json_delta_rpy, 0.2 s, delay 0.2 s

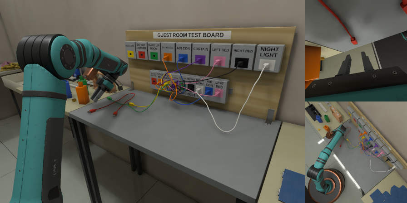R 425 593 74, -74 -4 -67, 5 -100 0, 32. Camera 208 -393 446, 47 79 -39, 85 -53 -5

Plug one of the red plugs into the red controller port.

{"arm": {"position": {"x": 0.5, "y": 0.0, "z": 0.0}}}
